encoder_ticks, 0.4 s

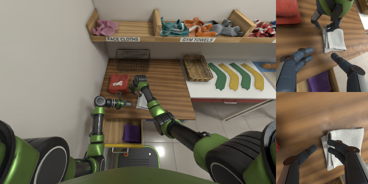R joints -22 26 67 22 -74 124, 604 5 816, 0 -20 -98, -26 -95 19, 28, tips 0 -23 145, 12 22 147, -12 22 147. L joints 4 -8 109 67 -91 66, 481 81 887, 43 -45 -78, -33 -88 33, 46, tips 0 32 145, 12 -31 147, -12 -31 146. Torso joints 647. Base. Head 0 57. Camera 103 1 1639, 54 0 -84, 0 -100 0
1797,2345,2810,2297,1208,3453,28,0,-23,145,12,22,147,-12,22,147,2094,1955,3287,2811,1009,2800,46,0,32,145,12,-31,147,-12,-31,146,647,0,0,2048,2048,2699

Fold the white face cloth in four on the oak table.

1781,2385,2751,2224,1173,3493,28,0,-23,145,12,22,147,-12,22,147,2094,1955,3287,2811,1009,2800,46,0,32,145,12,-31,147,-12,-32,146,647,0,0,2048,2048,2699
